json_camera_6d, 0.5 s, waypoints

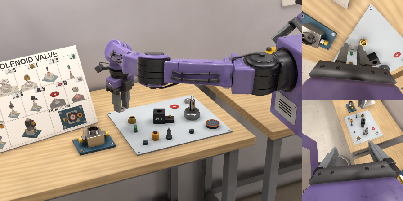R 431 -179 1652, -73 63 27, -19 -57 80, 94. L -107 21 1812, 2 89 46, 68 -35 64, 30. Base. Camera 1782, -2 -89 -46
{"right": {"position": [0.431, -0.179, 1.652], "rotation": [-0.659, -0.534, -0.529, -0.186, -0.565, 0.803], "gripper": 0.094}, "left": {"position": [-0.107, 0.021, 1.812], "rotation": [-0.734, -0.297, 0.611, 0.679, -0.352, 0.644], "gripper": 0.030}, "base": [0.000, 0.000, 0.000]}

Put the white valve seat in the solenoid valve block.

{"right": {"position": [0.431, -0.179, 1.652], "rotation": [-0.660, -0.534, -0.529, -0.186, -0.566, 0.803], "gripper": 0.094}, "left": {"position": [-0.190, 0.051, 1.722], "rotation": [-0.798, -0.256, 0.546, 0.602, -0.381, 0.702], "gripper": 0.028}, "base": [0.000, 0.000, 0.000]}
